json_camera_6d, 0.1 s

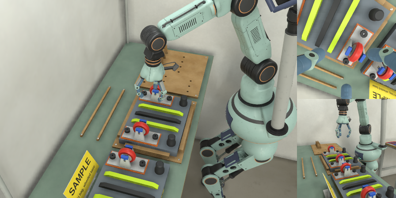R 15 -24 1246, -1 73 68, -29 65 -70, 70, tips 0 -43 147, 37 21 146, -38 21 147. Base. Camera 1074, 1 -73 -68
{"arm": {"position": [0.015, -0.024, 1.246], "rotation": [0.956, 0.205, -0.212, -0.294, 0.648, -0.703], "gripper": 0.070, "thumb": [0.000, -0.043, 0.147], "index": [0.037, 0.021, 0.146], "middle": [-0.038, 0.021, 0.147]}, "base": [0.000, 0.000, 0.000]}

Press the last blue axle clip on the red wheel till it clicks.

{"done": true}
